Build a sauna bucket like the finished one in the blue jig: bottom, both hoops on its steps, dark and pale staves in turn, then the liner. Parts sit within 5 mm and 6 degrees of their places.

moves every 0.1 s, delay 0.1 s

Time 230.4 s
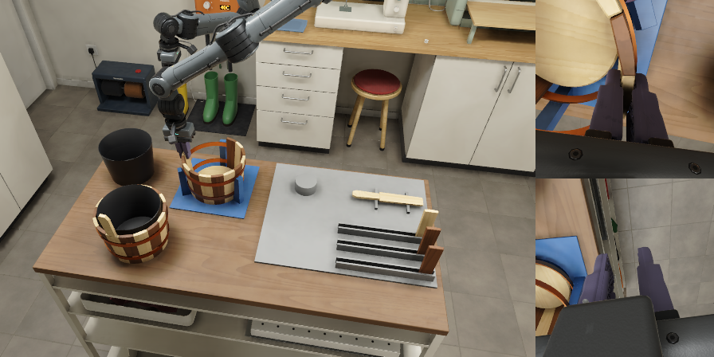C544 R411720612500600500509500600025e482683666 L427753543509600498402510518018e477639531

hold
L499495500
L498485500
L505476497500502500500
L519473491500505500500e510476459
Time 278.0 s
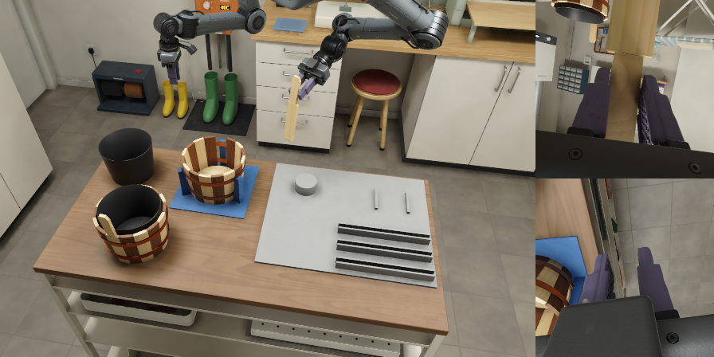C544 R411720612500600500509500600025e482682666 L520698557440542432575500434028e618645565

hold
hold
L500500501
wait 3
B501498502
B505493507
B511485516
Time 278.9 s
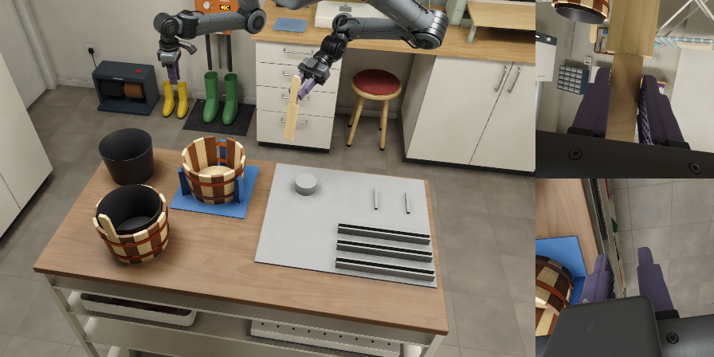C544 R411720612500600500509500600025e481682666 L520698558440542432575500434028e618645566

B518476525
B524468533
B529462540
B533457546
B536453551
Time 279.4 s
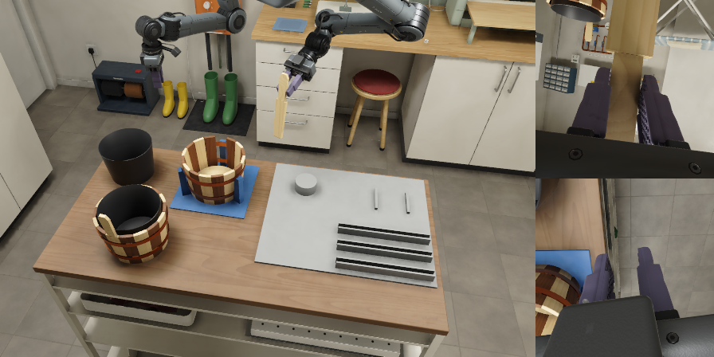C544 R395720604500600500499500600025e459682666 L509698562447542426581500442028e606645580

B539450554
B541448556
B541447556
B540449555
B538452552
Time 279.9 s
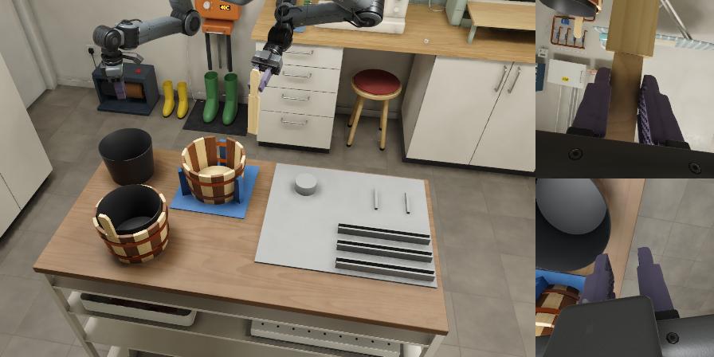C544 R364720585500600500478500598025e414682659 L485698567464542417592500460028e576645605

L501500499 B535455549
B531460544
B526465537
B520472529
B515480521
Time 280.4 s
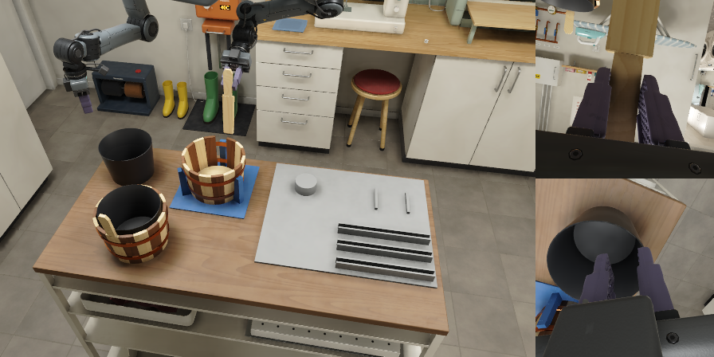C544 R342720564500600500461500592025e379682645 L464699567479542412597500477028e547645621

B509489513
hold
hold
hold
hold
